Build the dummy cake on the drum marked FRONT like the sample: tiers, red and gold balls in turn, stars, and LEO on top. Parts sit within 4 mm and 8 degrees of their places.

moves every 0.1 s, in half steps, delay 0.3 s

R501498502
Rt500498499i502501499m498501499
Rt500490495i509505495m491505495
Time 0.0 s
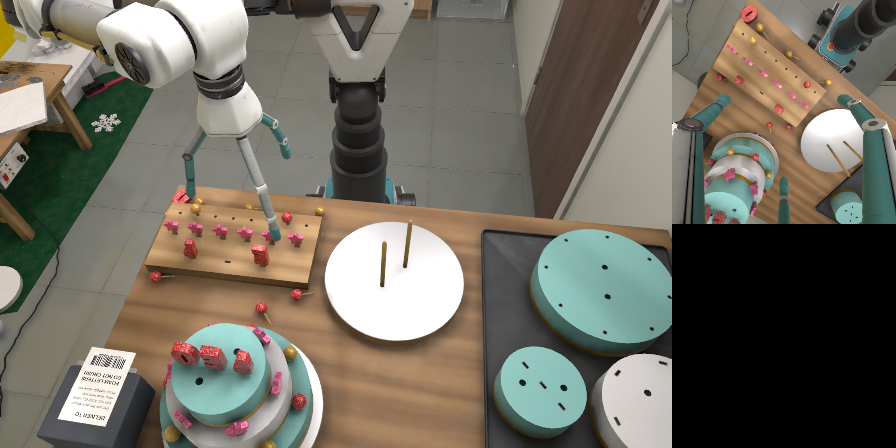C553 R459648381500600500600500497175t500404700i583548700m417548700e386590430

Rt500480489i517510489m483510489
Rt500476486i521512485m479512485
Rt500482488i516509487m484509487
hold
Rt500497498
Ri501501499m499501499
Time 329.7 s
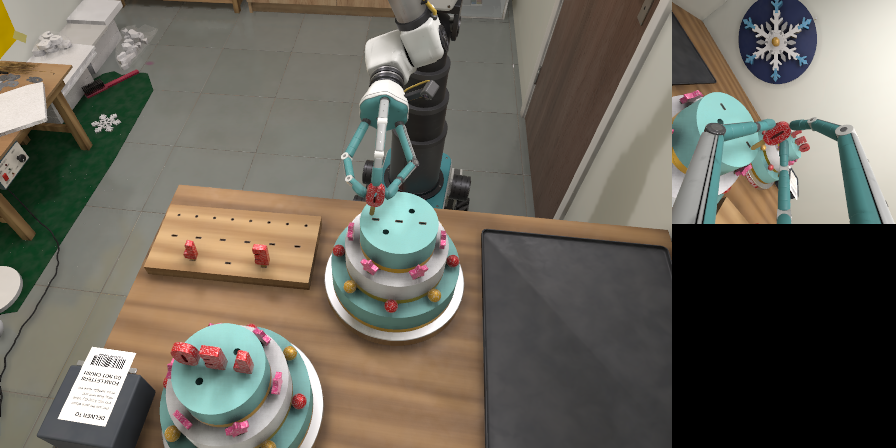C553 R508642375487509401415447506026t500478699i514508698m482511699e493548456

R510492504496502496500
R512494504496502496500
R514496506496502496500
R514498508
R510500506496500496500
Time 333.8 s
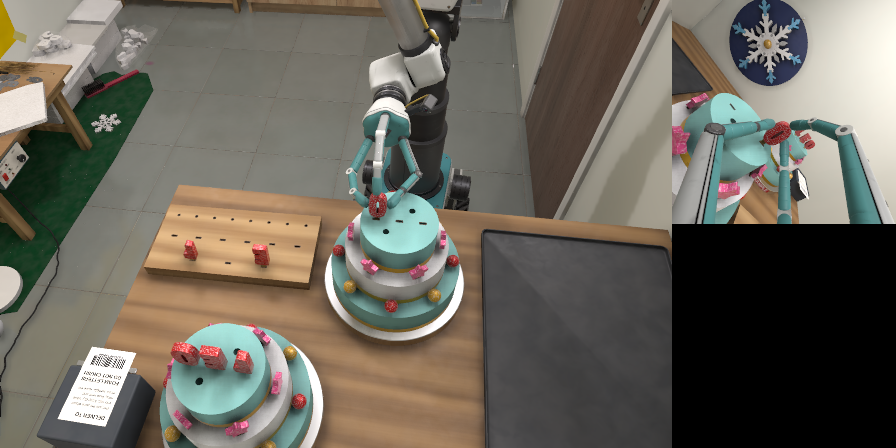C553 R508648375486502401411456512027t500478699i514509698m482511699e495559451

Rt500494500i509505501m494503500
hold
Rt500499501i505502501
hold
hold
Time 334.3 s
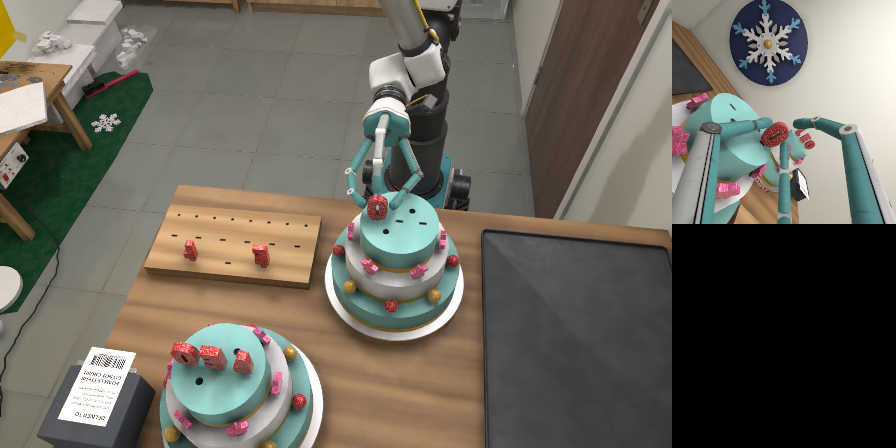C553 R508648375486502401411456512040t500472699i521512698m477514699e495559451

hold
Rt500499500
hold
R504498506
R504498514
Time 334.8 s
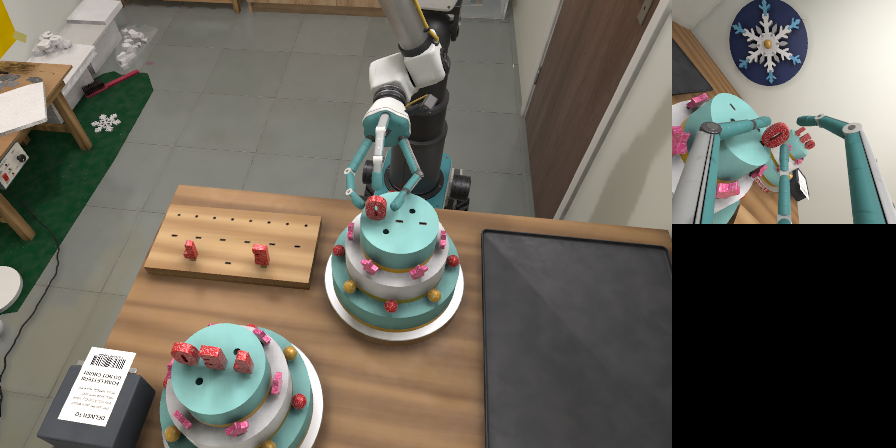C553 R508648375486502401411456512046t500471700i525514699m475515699e495559451

R506498532
R504498548502498500500
R491496562510498496500
R473492566524500488500
R440486553542502480500e411396565
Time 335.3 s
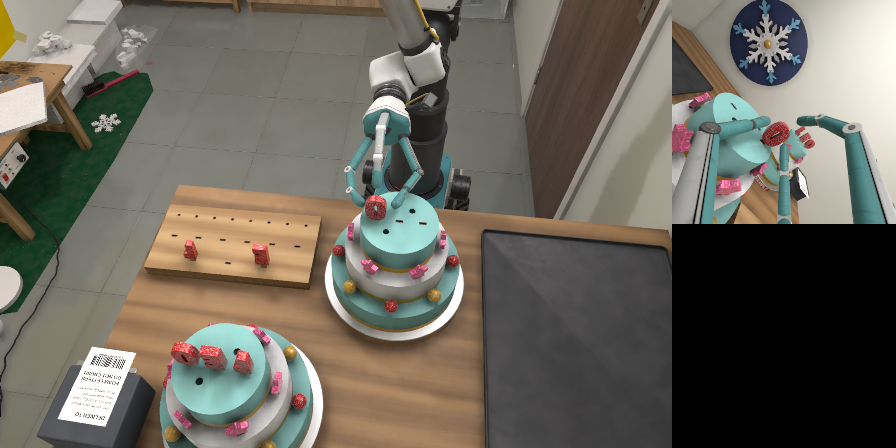C553 R509648377486502401411456512046t500470700i525514699m475515699e495559451

R410484537560504473500e375358609
R394484519568506469500e349360639
R396488509568508469500e333394647
R404492501564508471500e321446640
R414498491562508471500e323494622
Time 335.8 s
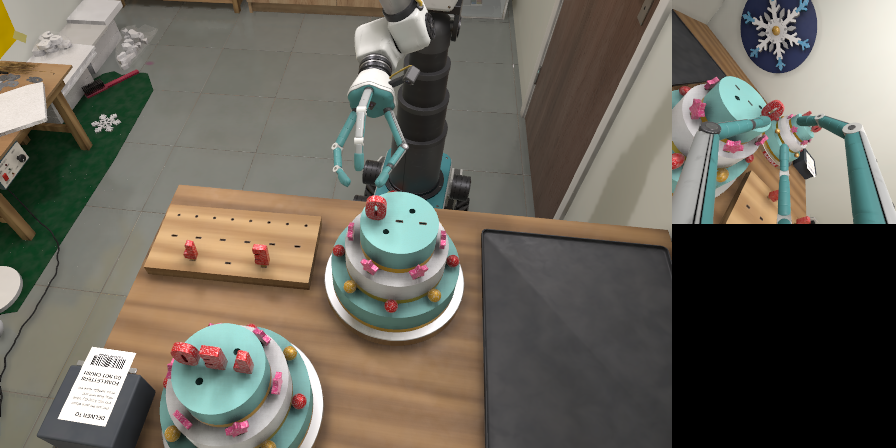C553 R500648388486522404408462504046t500470700i525514699m474515699e484545459

R426506483558508473500e343534591
R436512475554508474500e371560557
R442518467552508476500e394576529
R438530459556512477500e402610501
R428552451568516475500e420646463
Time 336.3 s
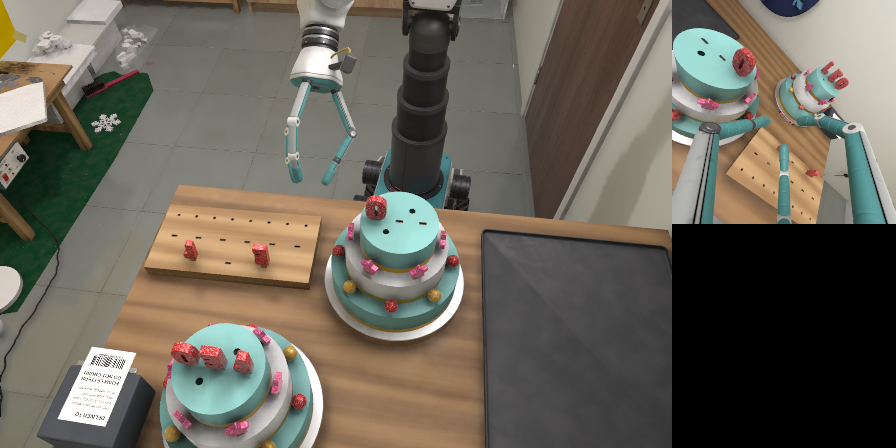C553 R480650390487562422402479499047t500470700i525514699m474515699e449534486

R424572447576518473500e447674430
R430586451578518475500e489676404
R446590458570516479500e529658394
R468584472550512484500e537628416
R486572484528508490500
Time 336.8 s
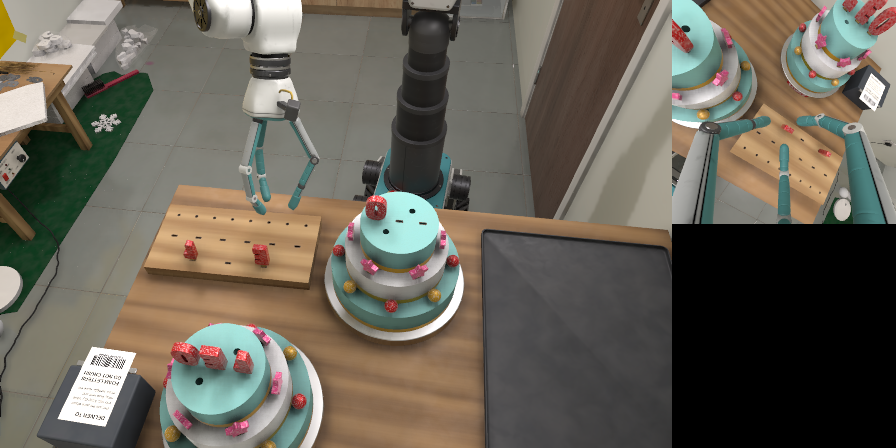C553 R464661383494592461400496506047t500470700i525514699m474515699e432556483

R496546494512504496500e512564472
R498522500
hold
hold
hold
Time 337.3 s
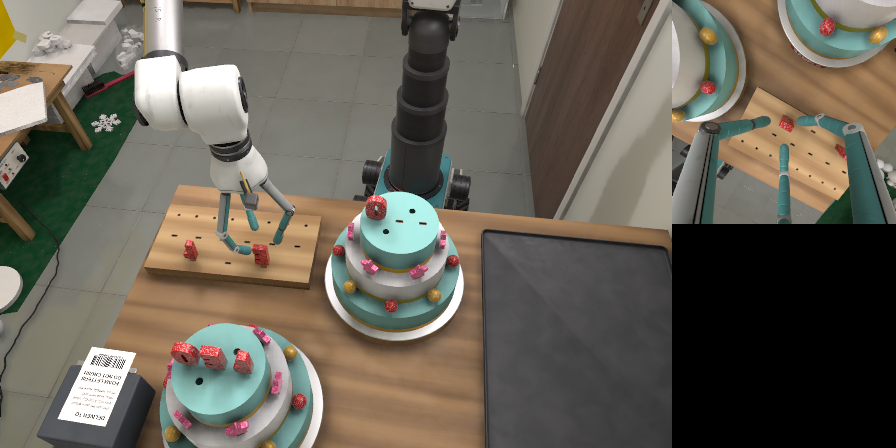C553 R457678379503600495401504514047t500470700i525514699m474515699e437581468

hold
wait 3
R506508504496498502500t500506500i496498500m504497500
R508518506492496504500
R510526506492496504500t500506500i496498500
R508528504494498502500t500505500i496498500m504498500
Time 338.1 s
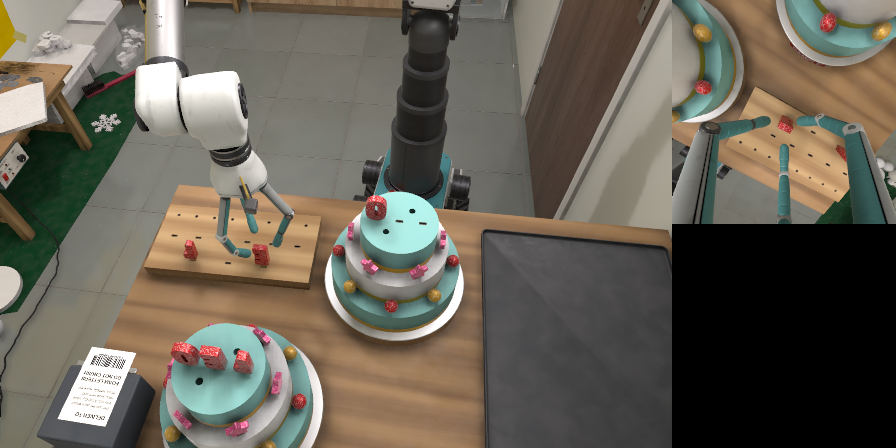C553 R457679379503600495401504514046t500470700i525514699m475515699e436582467

R506524502496498502500i496498500m504498500
R504518500t500501500i499500500m500500501
R502510500t500505499i495497499m505497499
Rt500501500i499499500m501499500
hold
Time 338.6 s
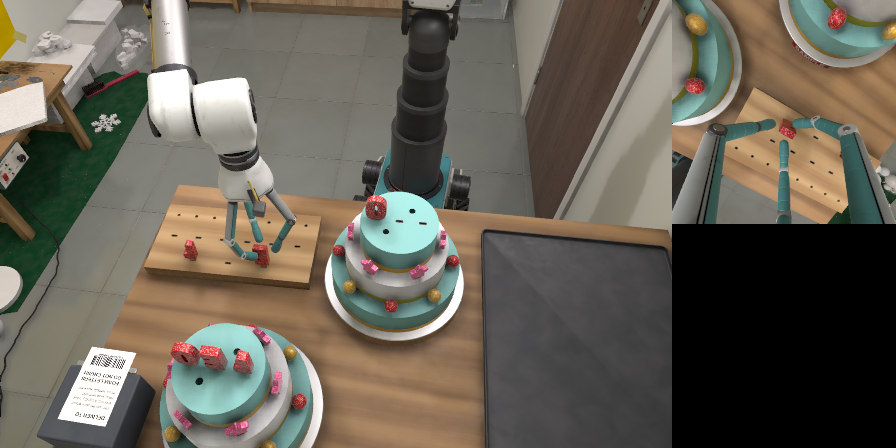C553 R458684379502600491401503512031t500479700i519511699m481511699e435584468

hold
Rt500499500
hold
Rt500505500i496498500m504498500
hold
Rt500505500m504498500
Rt500505500i496498500m504498500
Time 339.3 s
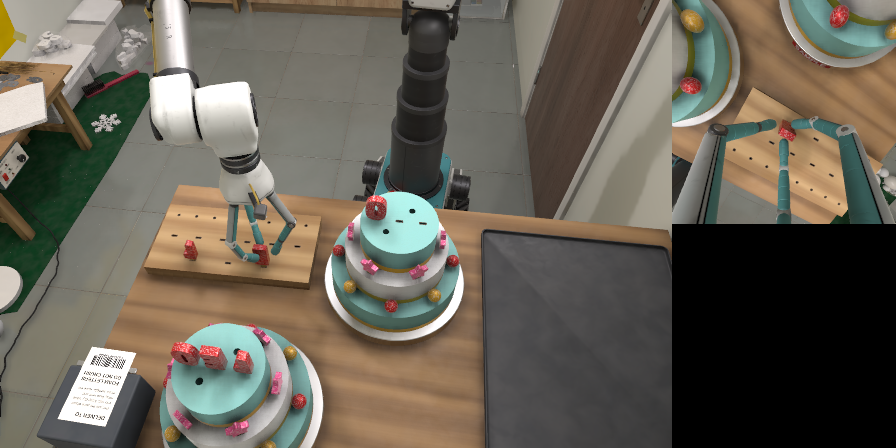C553 R458686379501600490401502511027t500480700i517510699m482510699e435584468

Rt500505500i496498500m504498500
Rt500505500m504498500
Rt500501500i501500500m500500501
Rt500504498i495497498m505497498
Rt500507497i490494496m510494496
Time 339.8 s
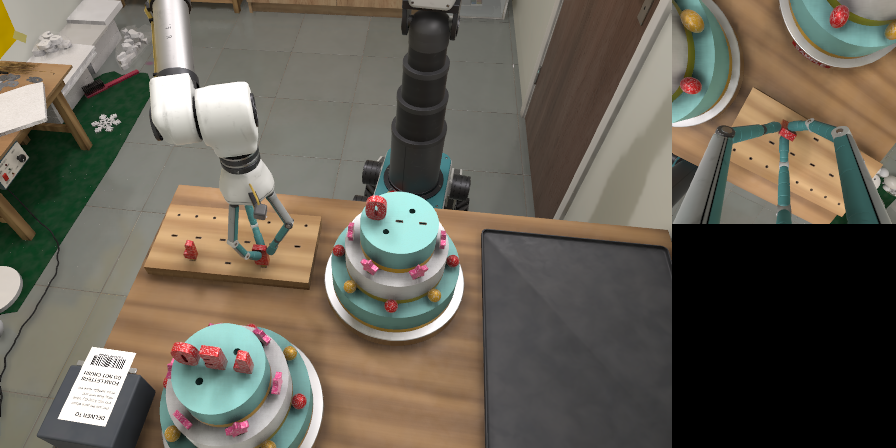C553 R458686379501600490401502511013t500488700i512507699m488507699e435584468

Rt500507497
R504490504
R502478504t500506498
R502460506
R502442508
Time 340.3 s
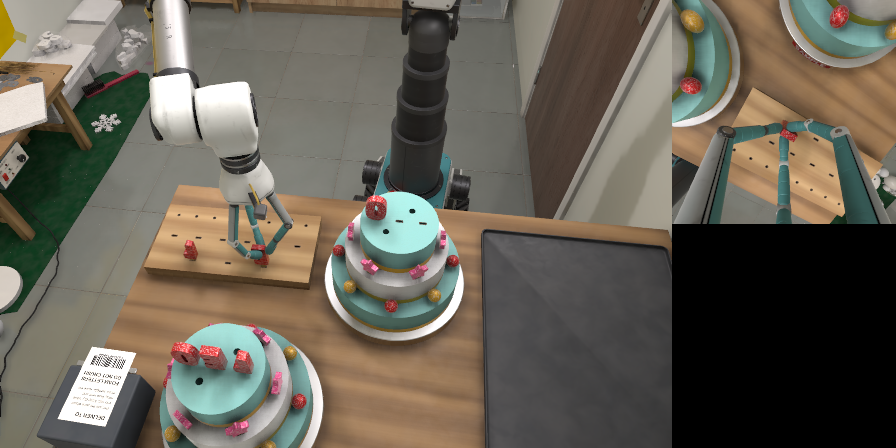C553 R458686379501600490401502511008t500491699i510506699m490506699e435584468

R512416512
R528388514502502500500
R552370518504502500500e514432508
R576364521506502500500e526426502
R598368523506502500500
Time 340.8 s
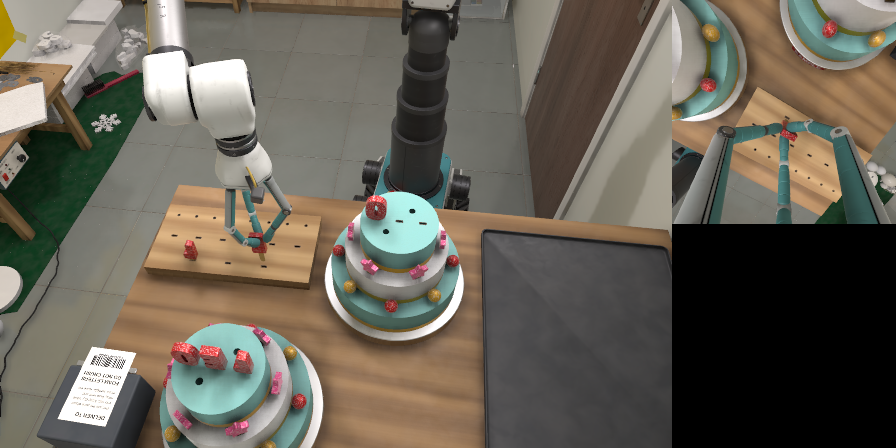C553 R458675380501600490401502511008t500491698i509506699m490506699e434580470

R614376521506502500500
R628388517508502500500
R640404513508502502500
R650420503
R656438491506502502500e600470451
